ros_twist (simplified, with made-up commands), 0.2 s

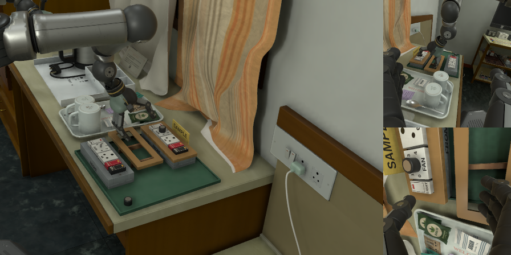R 532 -281 68, 37 -30 -88, -84 28 -46, 96, tips 0 -58 145, 23 56 147, 0 56 147, -23 56 146. L 511 107 284, -19 -98 -7, -98 18 10, 126, tips 0 76 145, 23 -74 147, 0 -74 147, -23 -74 147. Camera -506 -1253 927, 69 50 -52, 62 -78 8

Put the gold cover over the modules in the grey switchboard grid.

right_twist: {linear: {x: 0.008, y: 0.035, z: -0.004}, angular: {x: 0.00, y: 0.00, z: 0.00}}
right_gripper: {position: 0.097}
right_thumb: {thumb_x: 0.000, thumb_y: 0.000, thumb_z: 0.000}
right_index: {index_x: 0.000, index_y: 0.000, index_z: 0.000}
right_middle: {middle_x: 0.000, middle_y: 0.000, middle_z: 0.000}
right_ring: {ring_x: 0.000, ring_y: 0.000, ring_z: 0.000}
left_twist: {linear: {x: 0.000, y: 0.000, z: 0.000}, angular: {x: 0.00, y: 0.00, z: 0.00}}
left_gripper: {position: 0.126}
left_thumb: {thumb_x: 0.000, thumb_y: 0.000, thumb_z: 0.000}
left_index: {index_x: 0.000, index_y: 0.000, index_z: 0.000}
left_middle: {middle_x: 0.000, middle_y: 0.000, middle_z: 0.000}
left_ring: {ring_x: 0.000, ring_y: 0.000, ring_z: 0.000}
